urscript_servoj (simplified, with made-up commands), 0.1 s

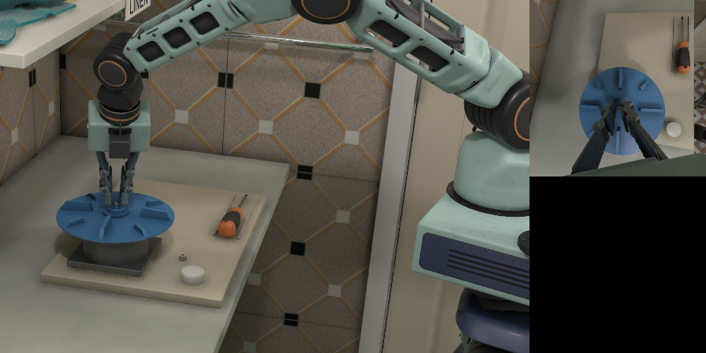R joints -50 55 -42 82 17 45 65, 625 162 137, 24 -29 -93, -78 -63 -1, 13. Torso joints 423. Base. Camera -206 1276 752, 41 -83 -38, -88 -47 7
servoj([-0.8776, 0.9677, -0.7285, 1.4376, 0.2984, 0.7875, 1.1317])
rq_move(231)
set_torso([0.423])
set_base([0.000, 0.000, 0.0000])

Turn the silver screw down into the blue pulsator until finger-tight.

servoj([-0.8791, 0.9664, -0.7278, 1.4460, 0.2992, 0.7760, 1.1306])
rq_move(213)
